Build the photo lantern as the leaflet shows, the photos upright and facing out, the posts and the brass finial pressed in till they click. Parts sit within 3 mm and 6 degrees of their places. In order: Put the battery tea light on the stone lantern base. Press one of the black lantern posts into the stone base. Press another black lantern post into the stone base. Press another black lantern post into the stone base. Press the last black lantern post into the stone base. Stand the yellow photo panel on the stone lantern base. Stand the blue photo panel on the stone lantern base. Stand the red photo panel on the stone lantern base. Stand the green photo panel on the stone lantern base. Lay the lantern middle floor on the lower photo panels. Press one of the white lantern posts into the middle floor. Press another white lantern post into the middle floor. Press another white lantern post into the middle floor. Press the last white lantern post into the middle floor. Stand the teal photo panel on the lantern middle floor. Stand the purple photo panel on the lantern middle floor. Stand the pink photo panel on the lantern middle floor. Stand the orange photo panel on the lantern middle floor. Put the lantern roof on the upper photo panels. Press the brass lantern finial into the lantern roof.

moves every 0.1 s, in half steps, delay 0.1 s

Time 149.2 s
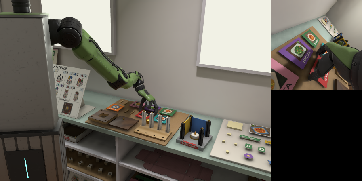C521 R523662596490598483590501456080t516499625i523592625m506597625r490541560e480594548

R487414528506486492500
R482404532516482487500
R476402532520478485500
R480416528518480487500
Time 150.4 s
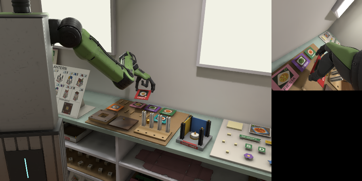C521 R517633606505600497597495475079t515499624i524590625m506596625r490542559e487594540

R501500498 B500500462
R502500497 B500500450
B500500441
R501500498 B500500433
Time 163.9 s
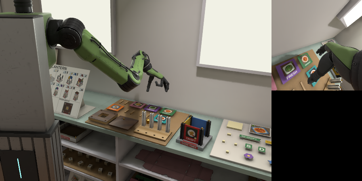C521 R530629603504600492600497504095t515492624i524602625m506602625r490540566e493592533

R501500498 B500500539
B500500526
R501500498500502500500 B500500513
R502500497
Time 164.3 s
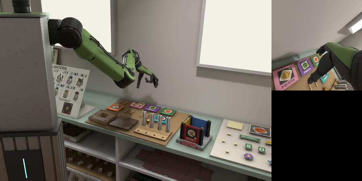C521 R520629614504600492599496512095t515492624i524602625m506602625r490540566e488592541

hold
R500500500
hold
hold
R500502500
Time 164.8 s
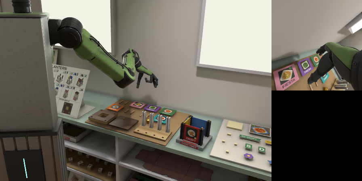C521 R520629614504600492599496511095t515492624i524602625m506602625r490540566e488592541

R500512500e500512500
R500528500e500530500
R500544500e500544500
R500552500e498548499
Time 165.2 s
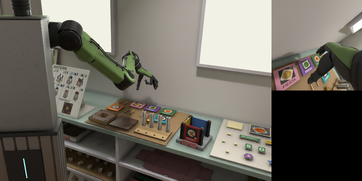C521 R520633614504600492599496511095t515492624i524602625m506602625r490540566e488595541

R500554500e498548499
R497546500e500546500
R497534500e502542501
R499516502e502524501
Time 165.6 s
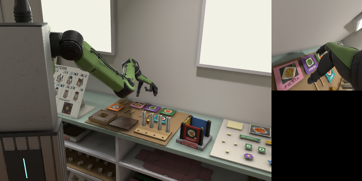C521 R520645614504600492599497511095t515492624i524602625m506602625r490540566e488608541

hold
hold
hold
hold
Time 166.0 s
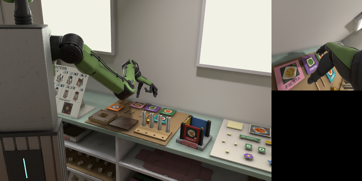C521 R520645614504600492599496511095t515492624i524602625m506602625r490540566e488608541

R524508495500506497500
R552514492501512496500
R583522488504518495500
R603526483504524495500
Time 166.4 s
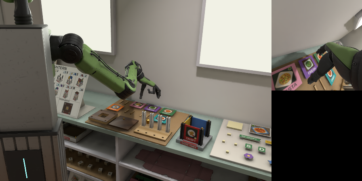C521 R530648613506600493600494503095t515492624i524602625m506602625r490540566e490606541

R610522481508532496500
R609514480514538498500
R592506482517542501500
R571498486518542503500
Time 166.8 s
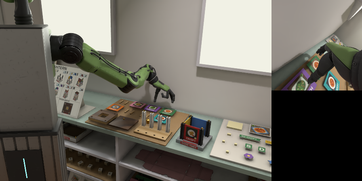C521 R553652609505600500597495477095t515492624i524602625m506602625r490540566e493598548

R542502492516532502500
R521510496513518500500
R508510496507508498500
R501504498
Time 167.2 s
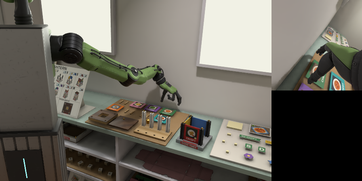C521 R559653608504600508592500461095t515492624i524602625m506602625r490540566e493594552

hold
hold
hold
R501518498504500498500
R502534497508500496500
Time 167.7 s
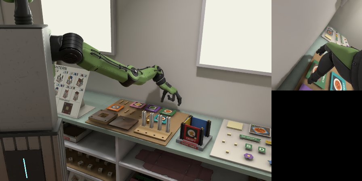C521 R559653608504600509592499461095t515492624i524602625m506602625r490540566e493595551

R500542497509500494500
R498540499510500493500
R498534499510500493500
R498524499509500494500
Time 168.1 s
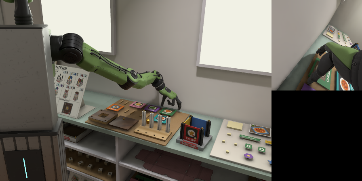C521 R559662608508598516592498461095t515492624i524602625m506602625r490540566e492599548

R500512500
R500504500
hold
hold
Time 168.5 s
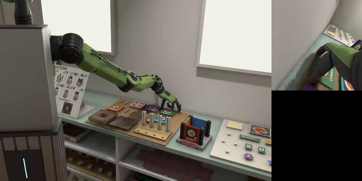C521 R559665608510598519592498461095t515492624i524602625m506602625r490540566e492600547

hold
Rt500505500i500495500m500496500
Rt500513500i500488500m500488500
Rt500512500i500488500m500488500
Rt500503500i500501500m500499500
Rt500504501i500503500m500498500r500500497
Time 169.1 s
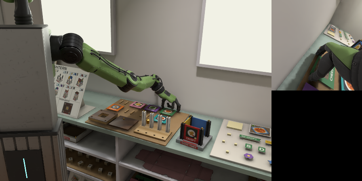C521 R559665608510598519592498461079t515499624i524590626m506596625r490540566e492600547

hold
Rt500508501i500497500m500494500r500500497
Rr500500497
hold
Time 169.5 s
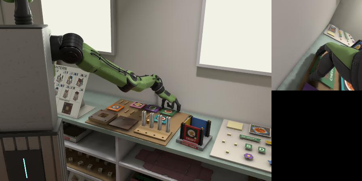C521 R559665608510598519592498461080t515500625i524593626m506597625r490540563e492600547

R500498500t499506500r500500497
R499482502493500502500r500501498
R502462501489500504500
R510452500494496495500
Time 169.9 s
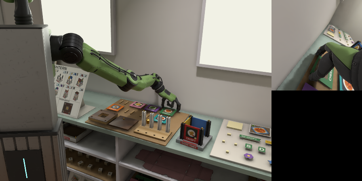C521 R559661608508599515592498461080t515500624i524592626m506597625r490541559e493598549

R518452496502488481500
R523454490509476469500
R525456484514466463500
R521466483518456463500
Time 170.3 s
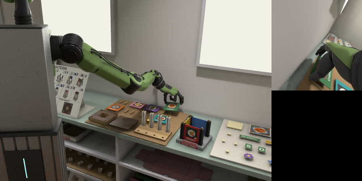C521 R564652607523595520595483472080t515500624i524592626m506597625r490541559e497600539

R519476482516450469500
R516486482511446479500
R513492483507444488500
R511498483505448496500
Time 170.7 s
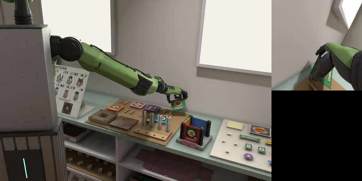C521 R568646603529586542593464510080t515500624i524592626m506597625r490541559e512588514

R511502483499452504500
R508504483497456510500
R507500485497460513500
R507496485496464515500
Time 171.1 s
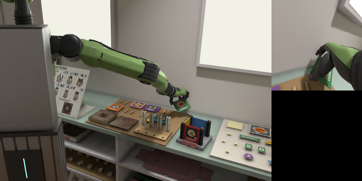C521 R569647601508588547586470540080t515500624i524592626m506597625r490541559e517575511

R505494484498464516500
R503490482499466517500
R501486478499466517500
R498482476503468515500
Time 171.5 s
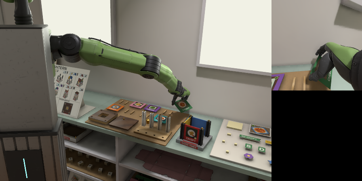C521 R569645597486588545576480562080t515500624i524592626m506597625r490541559e518570512

R495480474505470514500
R494480475504476511500
R495486481504482508500
R497492490505490504500
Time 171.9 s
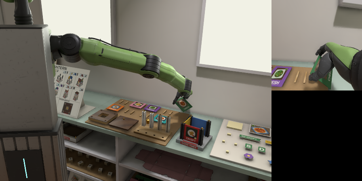C521 R568641591471585544565484574080t515500624i524592626m506597625r490541559e518570511

hold
hold
hold
hold
hold
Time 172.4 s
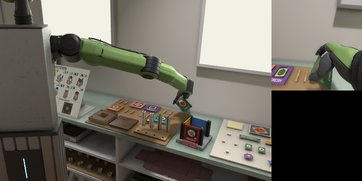C521 R568641591470584545564483575080t515500624i524592626m506597625r490541559e518571511

R499498502
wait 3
R500496500
R500486500e500486500
R500472500e500472500
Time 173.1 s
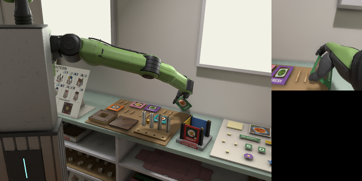C521 R568639591469584545564483575080t515500624i524592626m506597625r490541559e518570511

R497458500e500458500
R497448500e502450501
R498444499e502446504
R498448499e500450503
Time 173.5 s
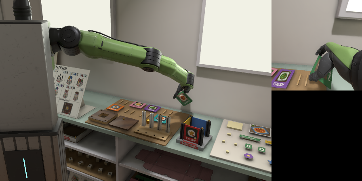C521 R568629592469584545564484575080t515500624i524592626m506597625r490541559e518560512

R497450498e502452501
R497450498e502452501
R497452498e500454500
R497452498e500454500
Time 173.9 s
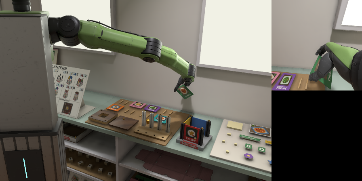C521 R568619592469584544564484575080t515500624i524592626m506597625r490541559e518550512

R497454498e500454500
R498454499e500454500
R496462499e500458497
R496474499500502500500e500470497
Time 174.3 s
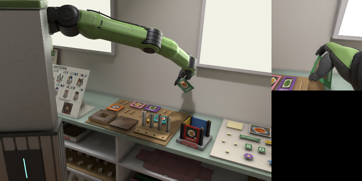C521 R568610592469584545564484575080t515500624i524592626m506597625r490541559e518540512

R498488499
hold
hold
hold
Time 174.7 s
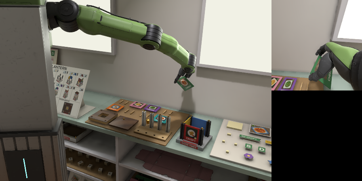C521 R568608591469584545565484575080t515500624i524592626m506597625r490541559e518539511

hold
B500500499
B500500489
B500500472
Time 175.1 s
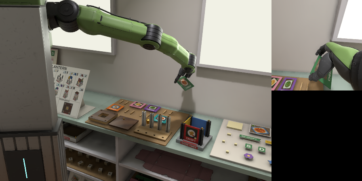C521 R569608590470584545565484574080t515500624i524592626m506597625r490541559e518539510

R502500497 B500500457
B500500452
R501500496 B500500459
B500500476
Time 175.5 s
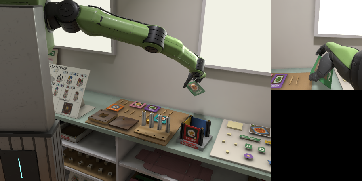C521 R581608566476584549574484565080t515500624i524592626m506597625r490541559e521539494

R497498505
R496498507
hold
R500500500t501506501
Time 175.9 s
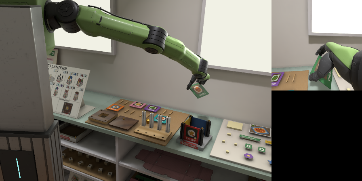C521 R581608565476584549575484564080t515500624i524592626m506597625r490541559e521539493

hold
hold
hold
R478514490496488503500
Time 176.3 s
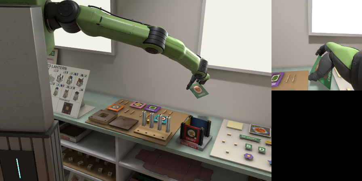C521 R582608565476584549575484564080t516500624i524592626m506597625r490541559e521539493

R454528477494476506500
R428544460496466511500
R411552451497462514500t499506501
R402558441498464515500
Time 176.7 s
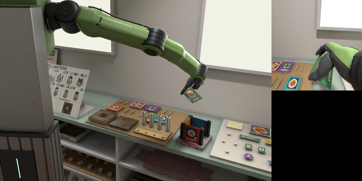C521 R567617557461583539560491580080t516500624i524592626m506597625r490541559e520542489

R402558434500470516500
R408564426503478515500
R420568422502486513500
R444566428502496505500
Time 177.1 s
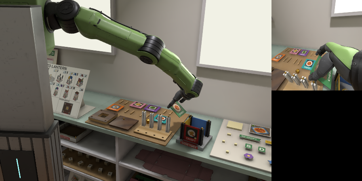C521 R548631541447578533547495588080t515500625i524592626m506597625r490541559e515549480

R471556441501502498500
R499526456
R518494471500502500500
R527474480501500503500
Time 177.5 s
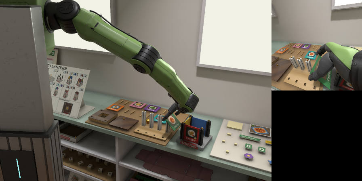C521 R546637531448578534548494587080t515500625i524592626m506597625r490541559e512554476

R525468484503500504500
R528464481503500504500
R530462478
R535464474499500497500
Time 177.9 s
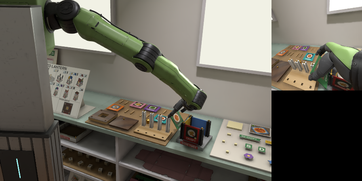C521 R552630527446576535548494587079t515500625i524592626m506597625r490541559e513552478

R541466472495500493500
R544472470491500488500
R545480468489500483500
R545492468485500478500
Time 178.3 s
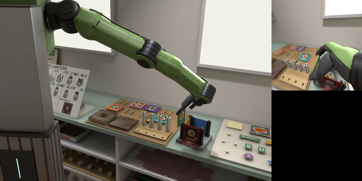C521 R562624521453583531548494588079t515500625i524592626m506597625r490541559e515549480

R545500468484500475500
R545500472484500475500
R549496481482500474500
R564484499478500470500t498506500
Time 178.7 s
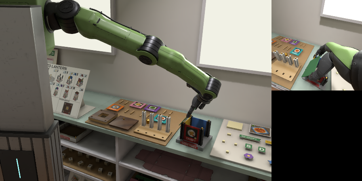C521 R573624514469593520547496588079t515500625i524592626m506597625r490541559e517545480

R575472516476500464500
R566476521479500468500
R546490512484502475500
R524498502492502486500
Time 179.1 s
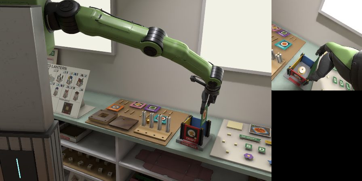C521 R587620517491599506547499588080t514500624i524592626m506597625r490541559e520539485

R509500500497500494500t501507501
hold
hold
R499502497504502500500
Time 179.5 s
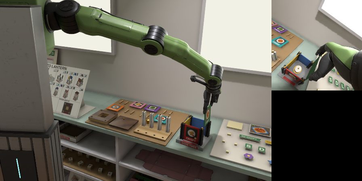C521 R588620517494600504547499588079t515500625i524592626m506597625r490541559e520538485

R500504496509506500500
R499506497
R497506501
hold
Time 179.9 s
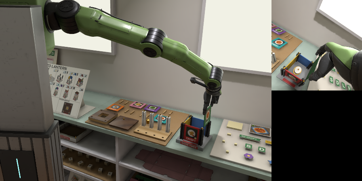C521 R588622517494599509549496587079t515500625i524592626m506597625r490541559e519540484

hold
hold
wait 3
R501498498
hold
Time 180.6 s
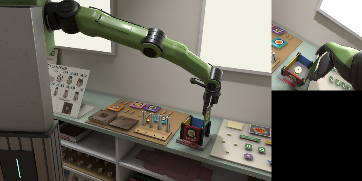C521 R588622517494599508549496587079t515500625i524592626m506597625r490541559e519540484

hold
hold
R496502503500498500500
R494502503
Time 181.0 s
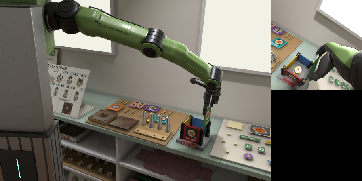C521 R588622517494599508549496587079t515500625i524592626m506597625r490541559e519540484

R494502503
R497500501
hold
hold
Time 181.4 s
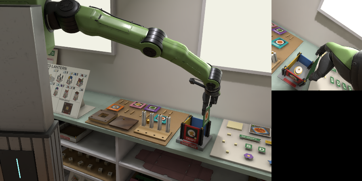C521 R587622517494599508548496587079t515500625i524592626m506597625r490541559e519540484

R499504502
R498508504498498499500
R496508503
R499506502496500498500
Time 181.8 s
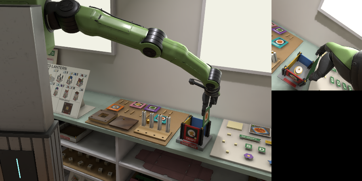C521 R587623517494600508548496588079t515500625i524592626m506597625r490541559e519541484

R503506499496500495500
R505506496495500493500
hold
R501502498
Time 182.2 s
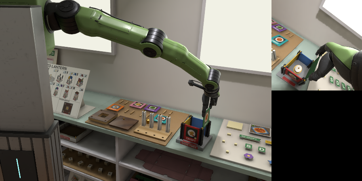C521 R588625517497600505547497588079t515500625i524592626m506597625r490541559e519540484

hold
hold
R497504501
R497510501501502498500
